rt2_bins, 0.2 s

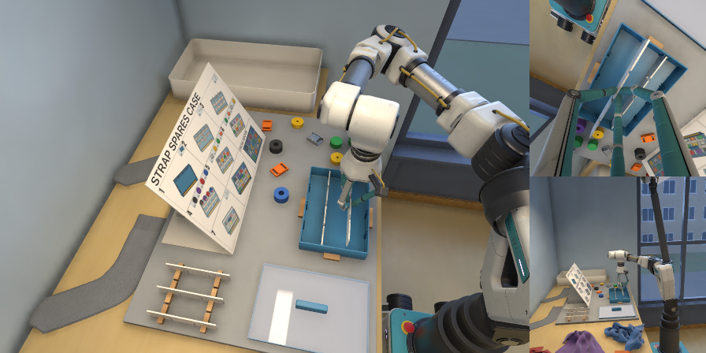R 366 -176 95, 0 -5 -100, 100 -2 0, 0, tips 0 -7 199, 4 3 199, -4 3 198. Base. Camera 464 324 816, 14 -60 -79, -98 -18 -3

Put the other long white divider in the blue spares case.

0 129 128 125 126 129 125 234 128 128 128 128 128 128 128 128 128 128 128 128
